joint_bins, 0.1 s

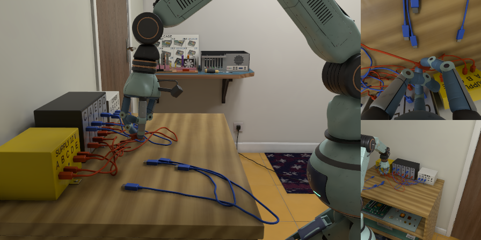R joints -11 24 91 5 48 -35, 528 124 904, 11 12 -99, 73 66 16, 18, tips 0 28 103, 11 1 144, -12 1 144. Torso joints 185. Base. Camera 405 944 1160, 2 -96 -26, -100 -2 -1

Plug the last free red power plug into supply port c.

121 136 113 119 133 167 7 128 128 128 128 128 128 128 128 128 128 128 128 128
